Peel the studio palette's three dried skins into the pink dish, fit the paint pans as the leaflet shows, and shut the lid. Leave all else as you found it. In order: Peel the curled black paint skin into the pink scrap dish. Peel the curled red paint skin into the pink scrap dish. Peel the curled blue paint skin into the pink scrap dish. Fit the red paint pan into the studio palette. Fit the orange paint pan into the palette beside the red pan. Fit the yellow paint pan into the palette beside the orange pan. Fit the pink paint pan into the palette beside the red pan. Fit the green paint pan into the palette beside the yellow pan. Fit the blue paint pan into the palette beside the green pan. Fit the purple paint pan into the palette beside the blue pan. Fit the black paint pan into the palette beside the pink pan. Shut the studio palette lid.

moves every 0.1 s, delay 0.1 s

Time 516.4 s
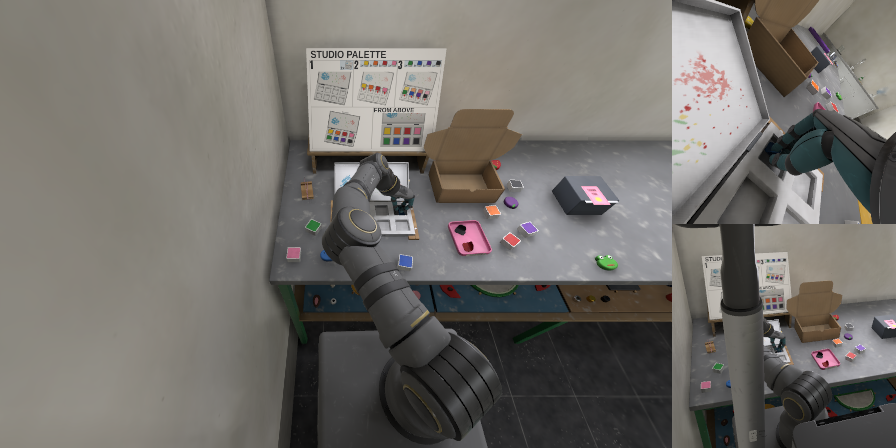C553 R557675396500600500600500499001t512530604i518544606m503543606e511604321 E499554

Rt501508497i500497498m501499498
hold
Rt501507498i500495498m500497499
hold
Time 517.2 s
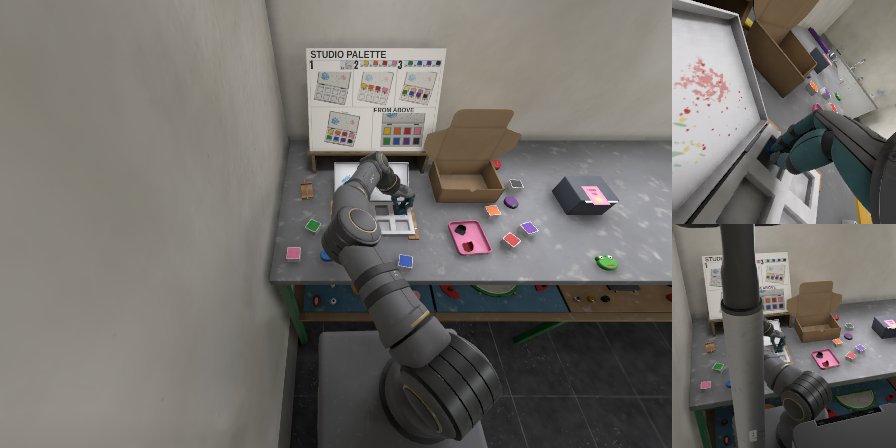C553 R556672396500600500600500499000t513533604i518543605m504543605e510603321 E499554

R530467485500494500500
R544472477500492500500
R552479473500491500500
R556488471499490500500
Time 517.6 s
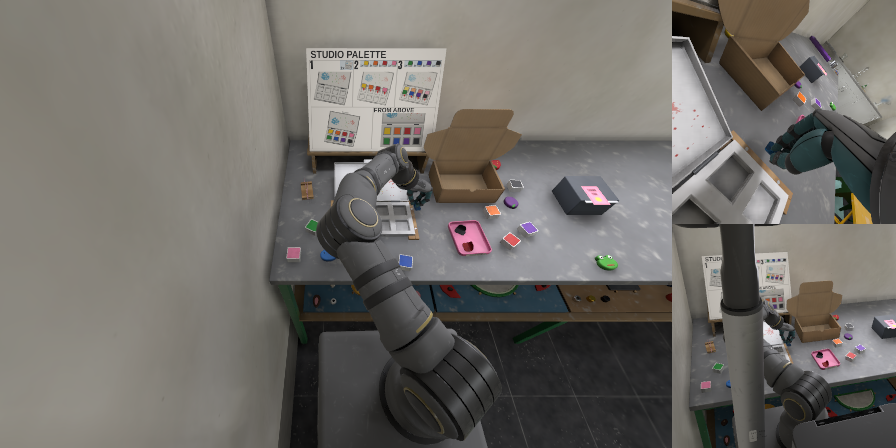C553 R568661390500600500600500507000t513533604i518543605m504543605e509592318 E499554

R557494471499490500500
R557500471500490500500e523477502
R557505471500490500500e528479503
R555512472500490500500
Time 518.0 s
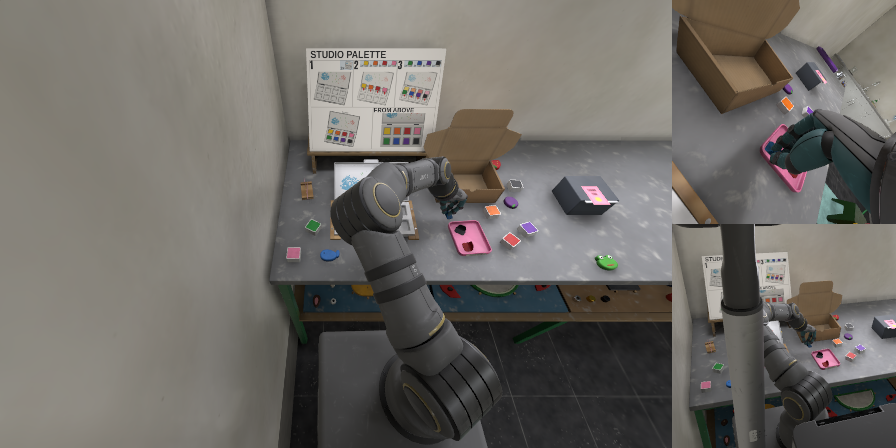C553 R589660379499600500598501520000t513533604i518543605m504543605e515582318 E499554

R552518474500491500500
R540521480500493500500
R527520486500494499500
R513513493
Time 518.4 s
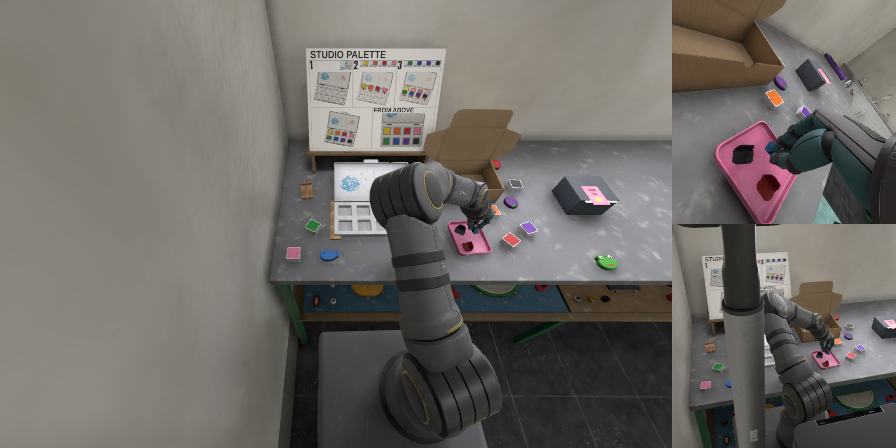C553 R606666370499600500595501531000t513533604i518543605m504543605e529576320 E499554

hold
R500501500
hold
hold
R499505500
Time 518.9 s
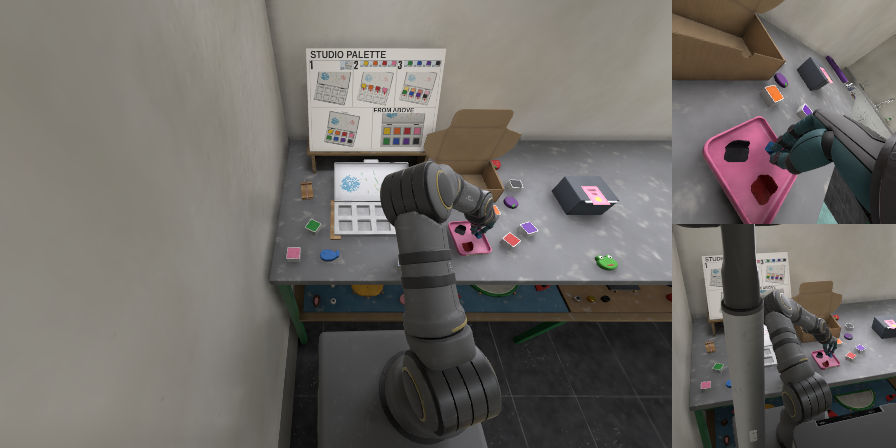C553 R609669368500600500594500533000t513533604i518543605m504543605e533576320 E499554

R499510500
R499513500500500501500
R500512500t500505499i499497499
R500508500t500502500i500499500m500499500
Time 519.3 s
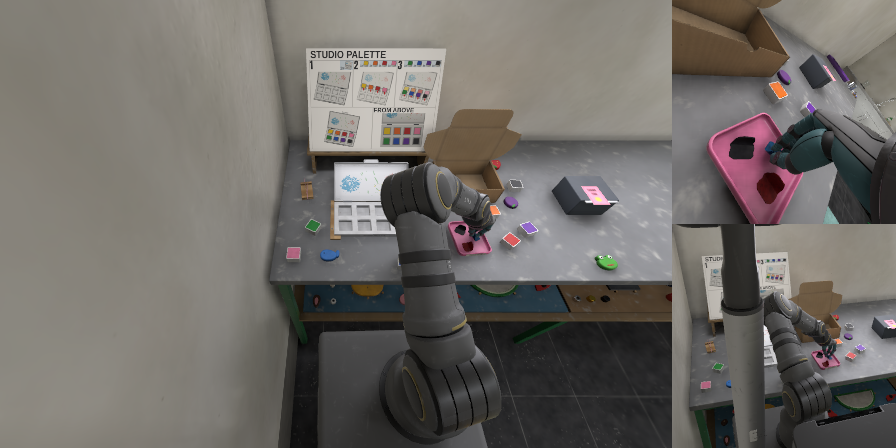C553 R608672368500600500594500533000t513533604i518543605m504543605e534577321 E499554

Rt500499500i500501500m500501500
Rt500499500m500502500
Rt500498500i500502500m500502500
Rt500498500i500503500m500503500
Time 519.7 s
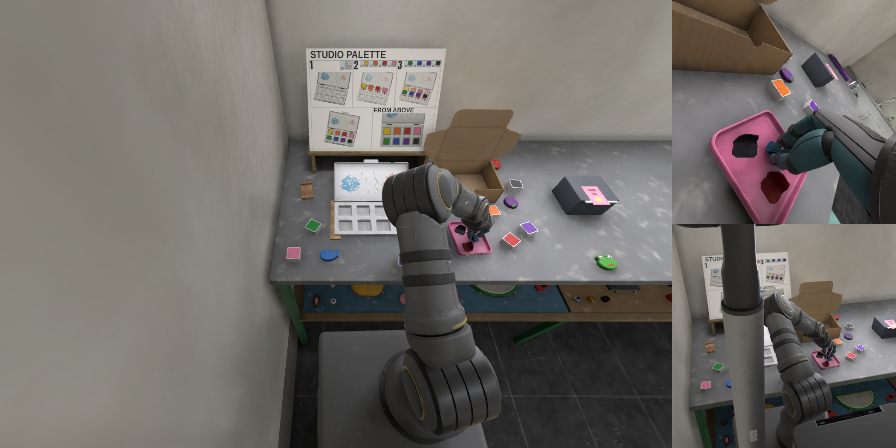C553 R608674368500600500594501533001t513531605i518544605m504545606e534578322 E499554

Rt500495500i500506500m500506500
Rt500497500m500506500
Ri500504500
hold
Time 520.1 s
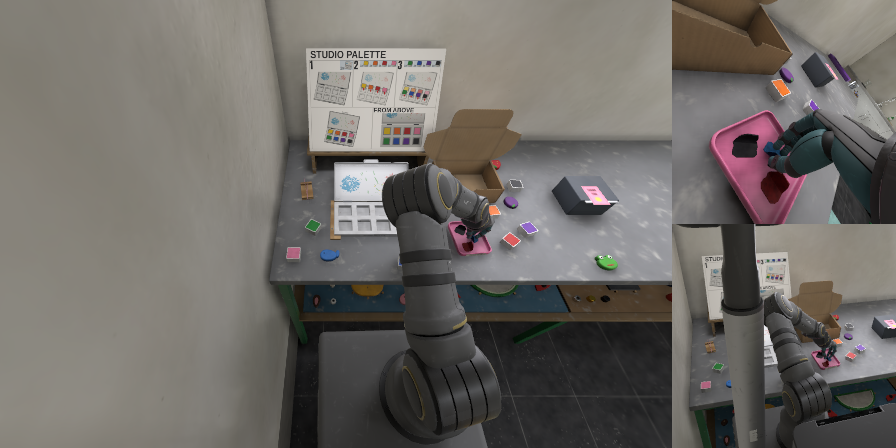C553 R608674368500600500594501533011t513527605i518551605m504551606e534578322 E499554

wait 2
R501491500
R503481500500499500500t500497500i500503501m500502500
R513472498500496500500t500492500i500509501m500508500
R525471497500492500500t500487500i500514500m500513500
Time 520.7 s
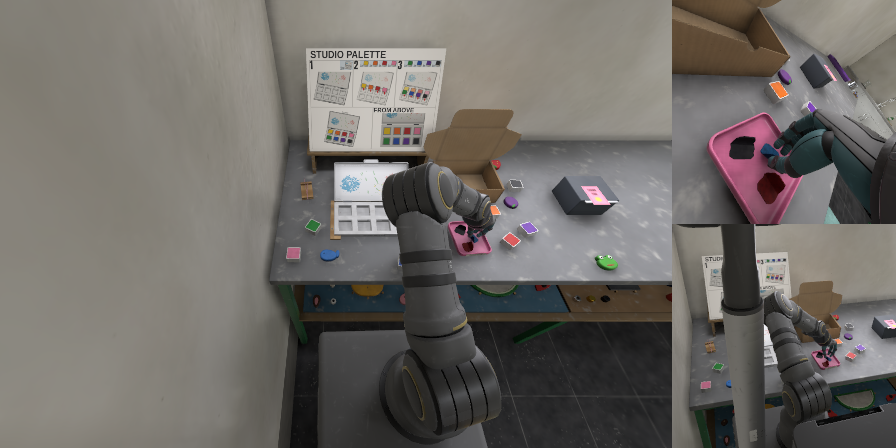C553 R608671368500600500594500533012t513527605i518551605m504552606e534576321 E499554

R538475495500489500500t500483500i499517500m500516500
R547481494500487500500t500486500m500513500
R551490493500487500500i500508500
R549497494501488500500
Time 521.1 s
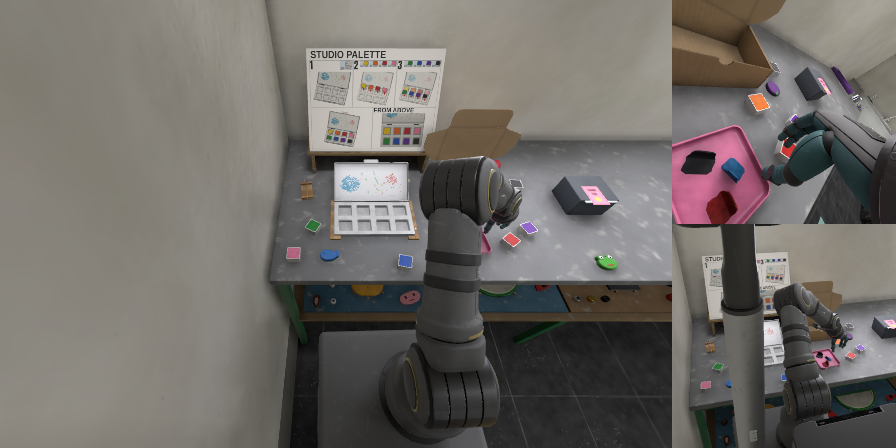C553 R621662366500600499589501545044t513511605i518569606m503568606e548568315 E499554

R537505495501490500500
R524510497501493500500
R511509498
hold
